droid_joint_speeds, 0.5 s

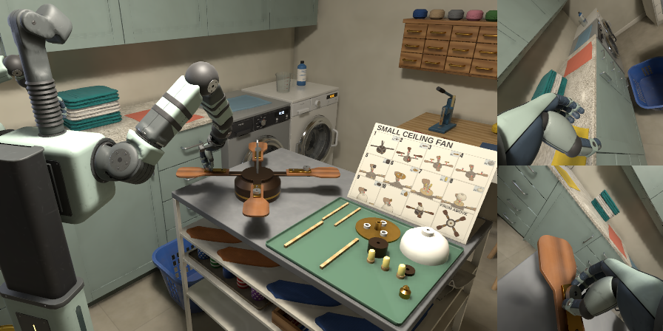R joints 146 30 -6 109 -16 -21 -69, 490 -253 116, 0 -1 -100, 62 79 0, 20, tips 13 17 105, 18 50 105, 3 50 106, -10 44 102. L joints 170 62 44 123 79 -9 -28, 426 331 282, 0 0 -100, -99 -17 0, 48, tips 13 -9 104, 17 -70 106, 4 -70 105, -10 -71 103. Torso joints 726. Base. Camera -704 -768 712, 87 26 -42, 28 -96 -1

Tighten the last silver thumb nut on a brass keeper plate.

[0.15, -0.20, 0.11, 0.42, 0.51, 0.90, 1.17, 0.96, -0.001, 0.022, -0.007, -0.002, -0.011, -0.004, 0.001, -0.006, -0.003, 0.000, 0.000, 0.000, 0.00, 0.00, 0.00, 0.00, 0.00, 0.00, 0.00, 0.40, 0.000, 0.000, 0.000, 0.000, 0.000, 0.000, 0.000, 0.000, 0.000, 0.000, 0.000, 0.000, 0.000, 0.000, 0.000, 0.000]
